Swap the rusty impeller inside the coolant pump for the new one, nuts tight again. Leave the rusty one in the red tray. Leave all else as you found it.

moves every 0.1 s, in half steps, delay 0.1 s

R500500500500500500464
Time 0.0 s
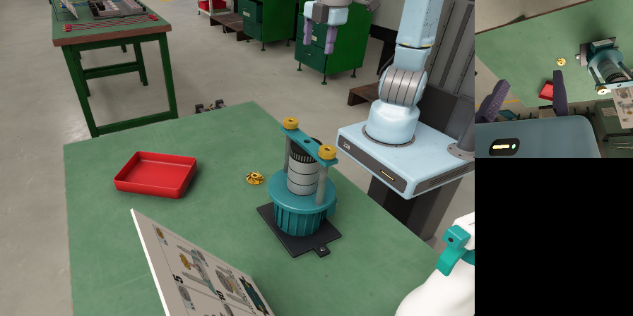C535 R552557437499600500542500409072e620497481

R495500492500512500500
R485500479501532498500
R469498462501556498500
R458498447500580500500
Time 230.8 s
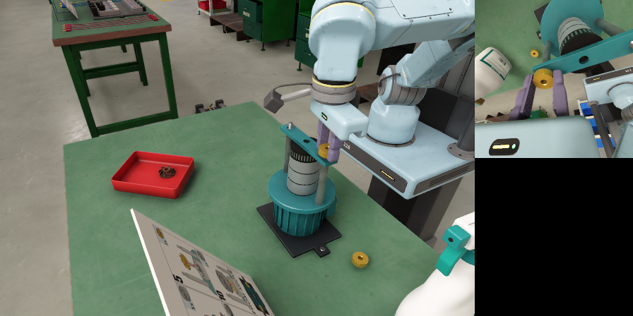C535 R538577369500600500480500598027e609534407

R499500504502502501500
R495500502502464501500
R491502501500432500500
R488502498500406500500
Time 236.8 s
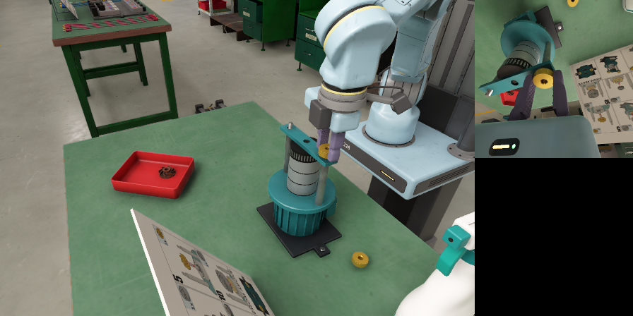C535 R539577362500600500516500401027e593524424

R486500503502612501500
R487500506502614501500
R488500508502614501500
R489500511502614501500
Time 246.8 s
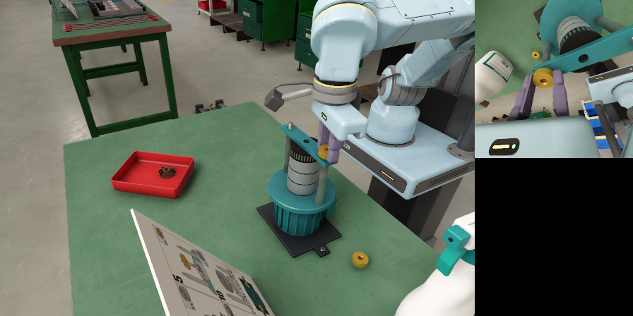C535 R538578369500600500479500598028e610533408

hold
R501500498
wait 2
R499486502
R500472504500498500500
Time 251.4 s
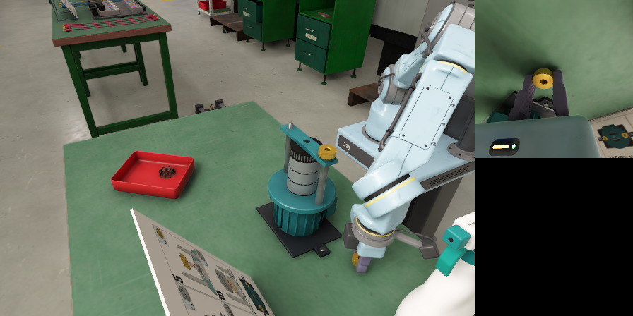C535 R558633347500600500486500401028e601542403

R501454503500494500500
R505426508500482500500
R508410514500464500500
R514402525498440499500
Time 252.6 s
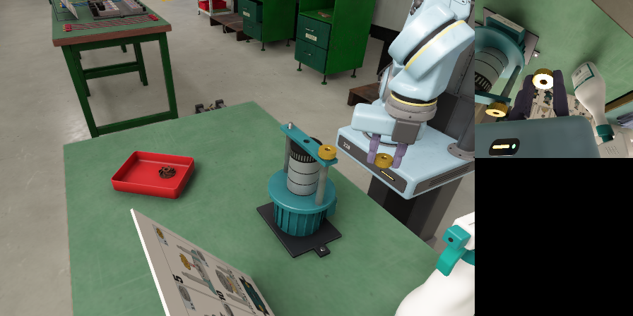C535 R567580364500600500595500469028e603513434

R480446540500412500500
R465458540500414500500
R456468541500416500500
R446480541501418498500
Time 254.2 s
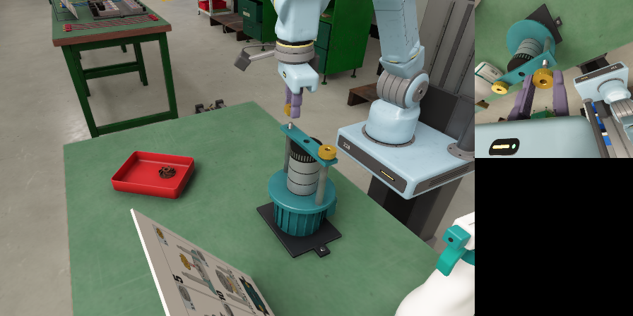C535 R526571395500600500486500599028e582512453

R500512500
R500524500
R498526499502498501500
R500520500
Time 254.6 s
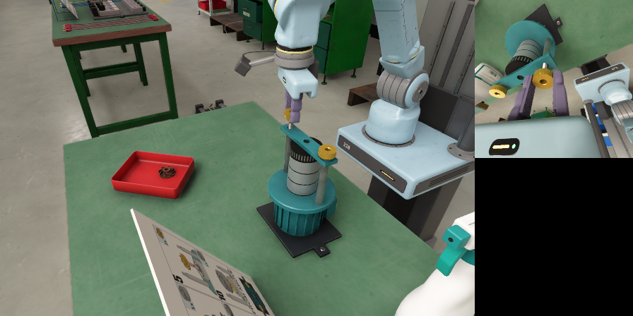C535 R526574395500600500486500599028e582512453

R501516498499500502500
R500514500
R500510500
hold
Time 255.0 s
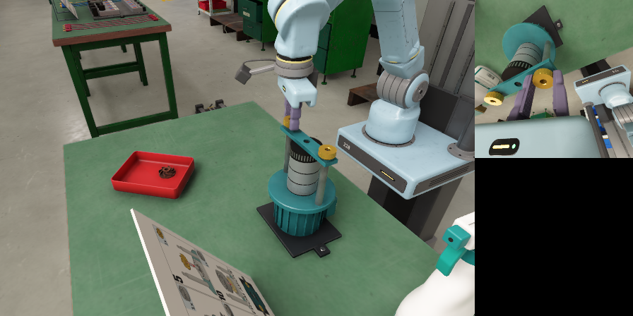C535 R526577394499600500486500599028e582512453

hold
R504502500501530498500
R507500498501564498500
R510500497500586500500
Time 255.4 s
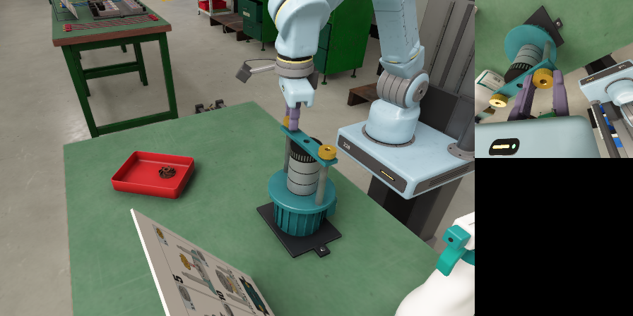C535 R527577394500600500501500600028e582512453

R510500495502596501500
R511500494502602501500
R510500491502604501500
R508500490502604501500
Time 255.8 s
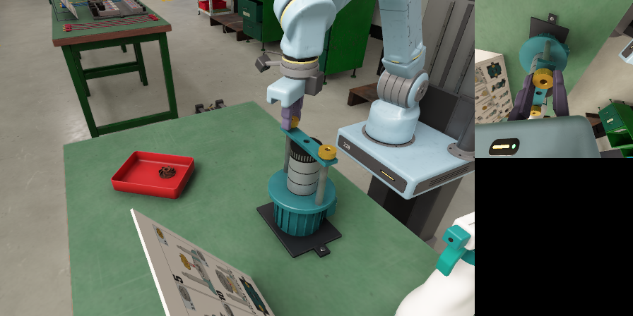C535 R529577393500600500567500574028e586511450

R506500490500602500500e518502477
R502500488500604500500
R501500487502606501500
R499500487502608501500
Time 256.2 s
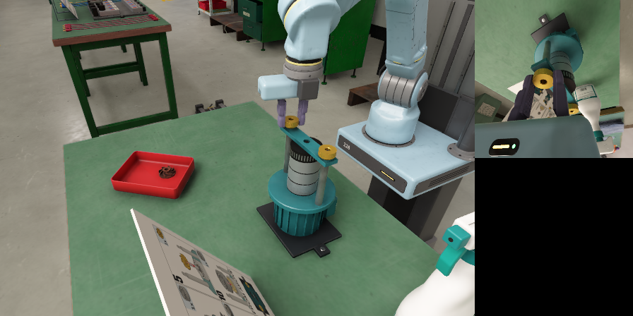C535 R530577391500600500600500505028e589512446

R496500488502608501500
R494500489500608500500
R491500490500610500500
R488500491502612501500
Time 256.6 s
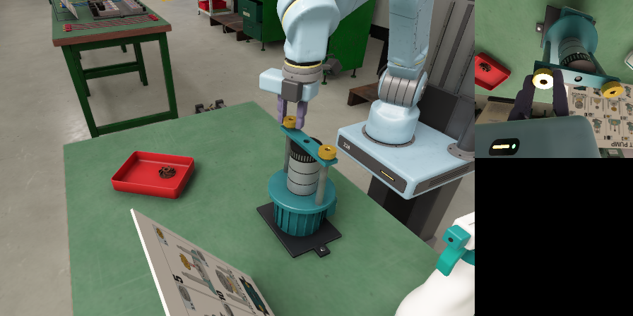C535 R529577388500600500573500432028e591514441

R487500495502614501500
R486500497502612501500e510514469
R487500501502612501500e510514468
R486500503502614501500e509514471
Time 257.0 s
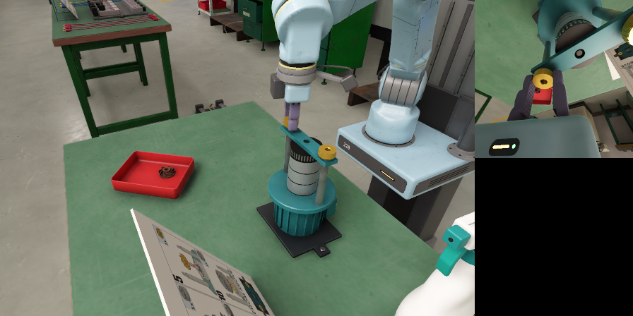C535 R526577387500600500496500400028e592516435

R487500506502612501500e508514473
R488500508502614501500e510514474
R489500511502614501500e512514475
R493500512500614500500e512514475
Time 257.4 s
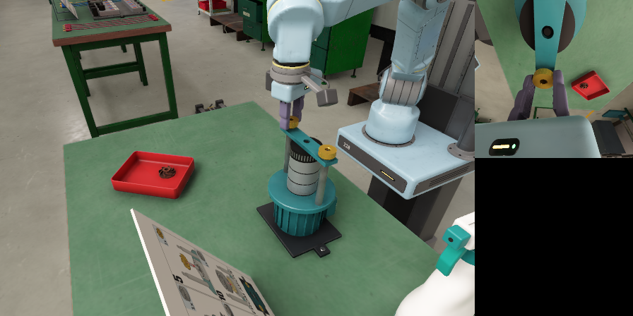C535 R524577389500600500423500437028e594519429

R495500513500614500500e515514473
R497500514502614501500e517514472
R501500513500612500500e518516470
R504500512500614500500
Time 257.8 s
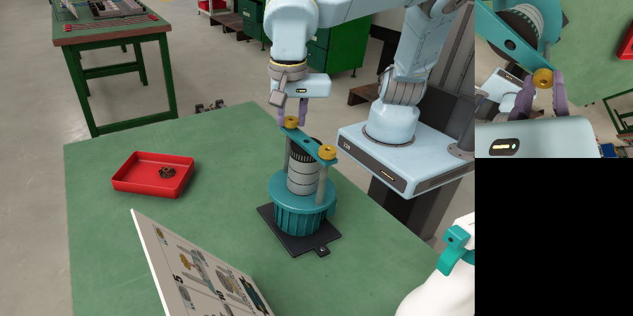C535 R523577392500600500401500516028e598522424

R506500511500614500500
R507500509500612500500
R510500508500614500500
R509500505500608500500
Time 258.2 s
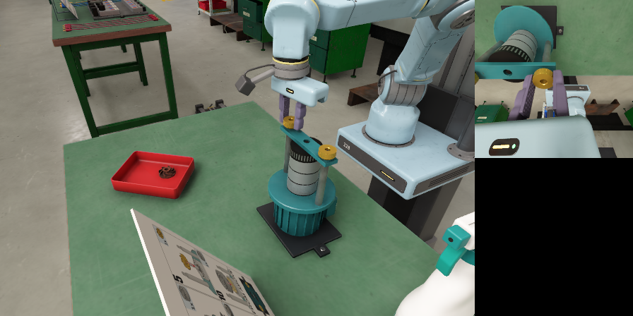C535 R525577394500600500447500585028e603526417

R509500504500594500500
R506500502500572500510
R501500503500538500507
R499498504500502500500
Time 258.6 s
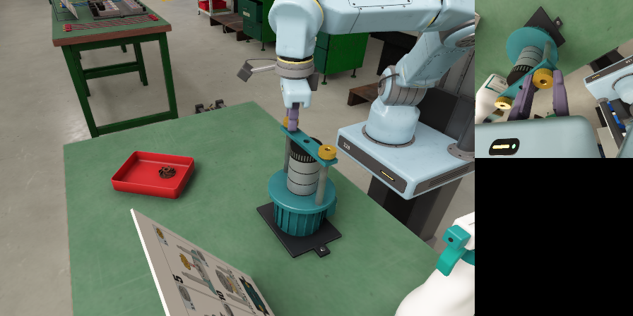C535 R527577394500600500506500600031e607532409

R494500504500464500500
R490500503500432500500
R485502499500408500500
R485500494500392500500
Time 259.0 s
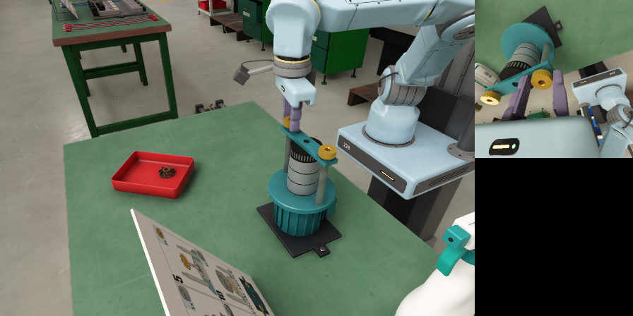C535 R525577395500600500473500596035e605530412

R487500491500386500500
R490500487500386500500
R493500484500386500500
R495500485500388500500e478486524
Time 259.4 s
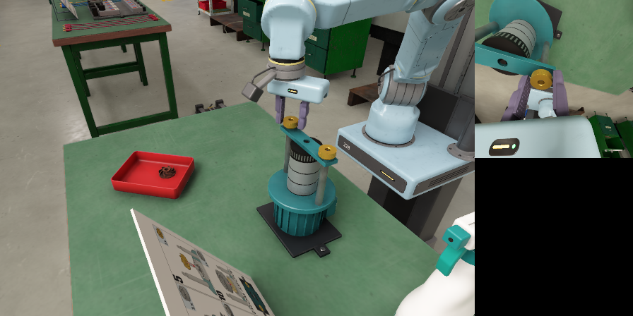C535 R523577393500600500410500543035e600524421

R499500485498388499500e481488521
R502500484498386499500
R506498485500386500500
R508500486500386500500
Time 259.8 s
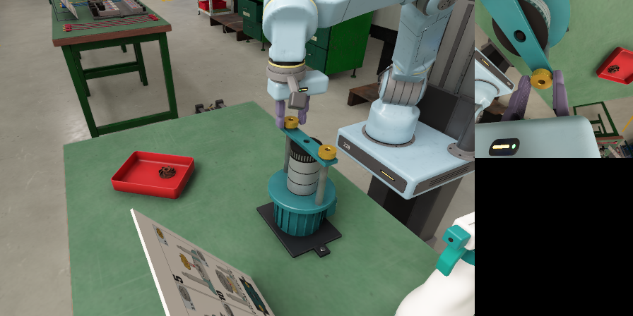C535 R523577389500600500408499460035e595521426

R511500487500388500500
R514500491500386500500
R517500494500386500500
R516500498500386500500
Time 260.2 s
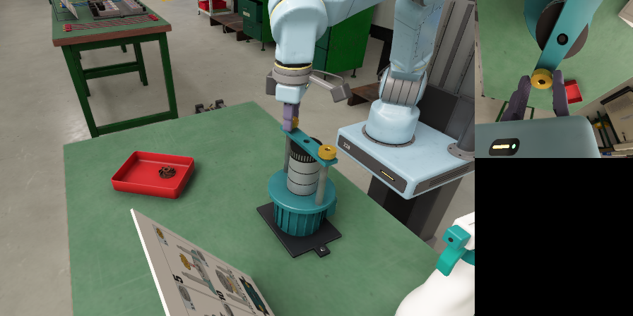C535 R525577387500600500469500405035e593518432

R515500501500386500500
R516500504500386500500
R516500508500384500500
R513500509500386500500
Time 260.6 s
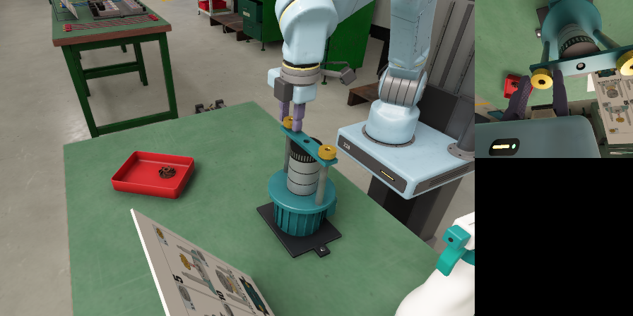C535 R529577387500600500552500415035e591515438

R510500513500390500500e498490523
R508500514500392500500e498490521
R505500515500394500500
R501498515498396499500
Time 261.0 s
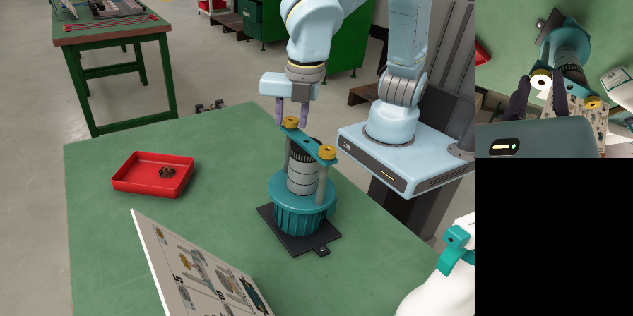C535 R531577390500600500598501481035e591512443

R498500516500396500500
R496500516500398500500
R493500512500398500500
R489500511501396498500
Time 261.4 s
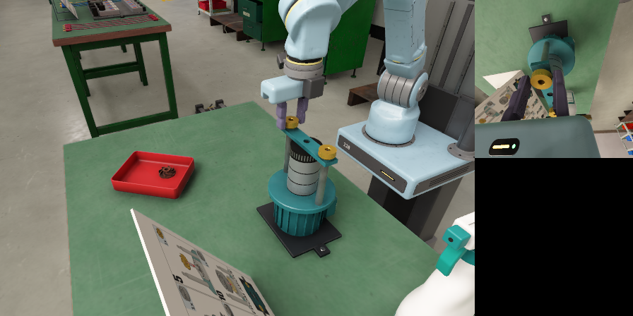C535 R530577393499600500584500555035e588511449

R488500508501394498500
R486500508498396499500
R485500505498400499500
R487500501500412500500
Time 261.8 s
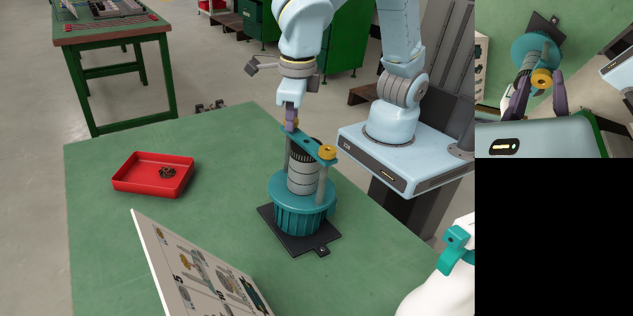C535 R527577395500600500521500598035e584511452

R490500498500434500465
R495500496500466500500
R500500494
hold
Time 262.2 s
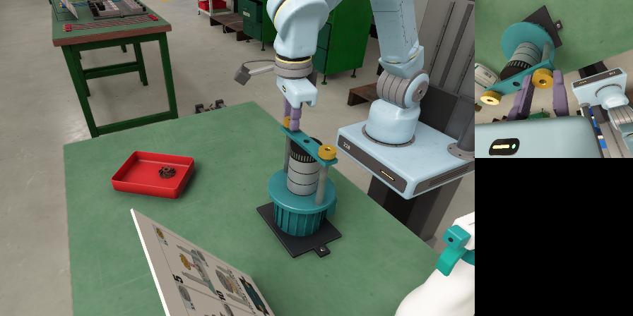C535 R526577394500600500481500598028e581513454

hold
hold
hold
R504500500500530500500
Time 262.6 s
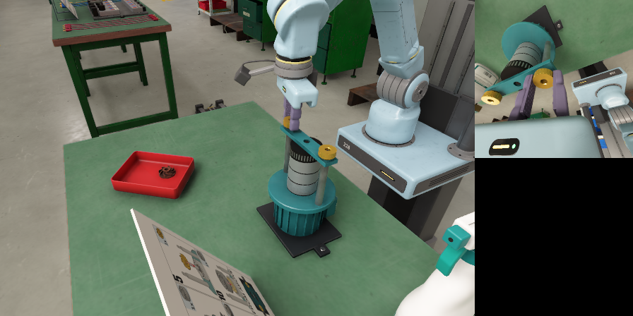C535 R526577394499600500482500598027e581513453

R506500500500564500500
R509498499500586500500e520494486
R510498497500596500500e524494483
R510500495500602500500
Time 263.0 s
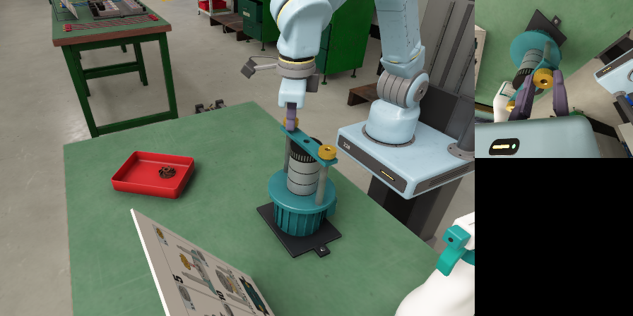C535 R527577394500600500530500595027e583512452

R509500493500604500500
R508500490502604501500
R506500490502602501500
R504500489502604501500
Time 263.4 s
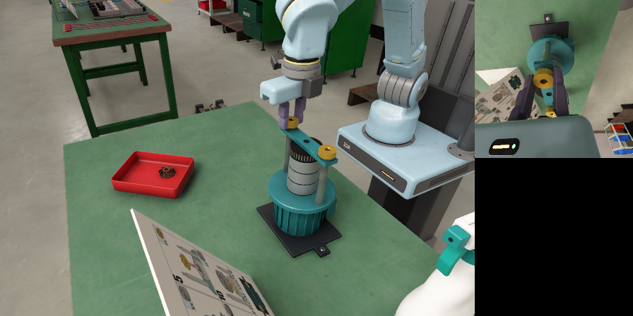C535 R529577392500600500588500547027e587511448

R501500487500608500500
R499500487500608500500
R496500488502606501500
R494500489502608501500
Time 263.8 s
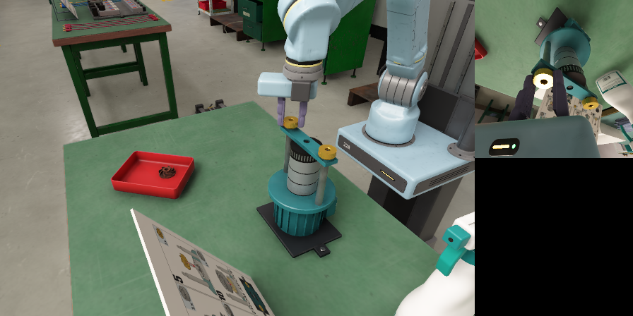C535 R530577390500600500595500469027e590512444

R491500490500608500500
R490500492500608500500e510512469
R488500493502610501500
R486500497502614501500
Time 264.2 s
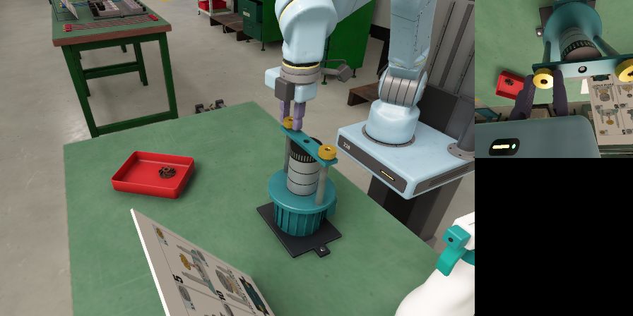C535 R528577388500600500543500410027e591514438

R485500499502614501500
R487500501502614501500
R485500505502614501500
R486500508502614501500
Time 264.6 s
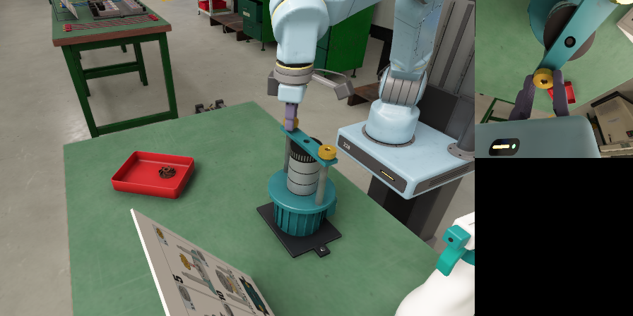C535 R525577388500600500460500409027e593517433

R490500509502612501500
R491500512500612500500e513516471
R493500512500614500500
R495500513500616500500
